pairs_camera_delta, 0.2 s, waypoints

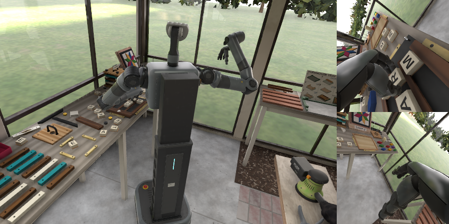R 418 -393 1610, -8 86 51, -23 -51 83, 96, tips 17 -13 122, 29 106 123, 6 107 125, -18 107 121. L -301 -119 1845, -41 71 57, -38 44 -81, 45, tips 16 -15 124, 26 -77 125, 6 -76 125, -14 -43 56. Base. Camera 1744, 8 -86 -51

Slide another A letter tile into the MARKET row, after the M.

R: position x=+0 y=+0 z=+0 | L: position x=+0 y=-30 z=-24 rotation rx=-0.2 ry=-0.5 rz=-0.6 grip=+9 thumb thumb_x=+1 thumb_y=+3 thumb_z=+0 index index_x=+0 index_y=-5 index_z=+0 middle middle_x=+0 middle_y=-6 middle_z=+0 ring ring_x=+0 ring_y=+1 ring_z=+5 | base forward=+0 left=+0 turn_left=+0.0
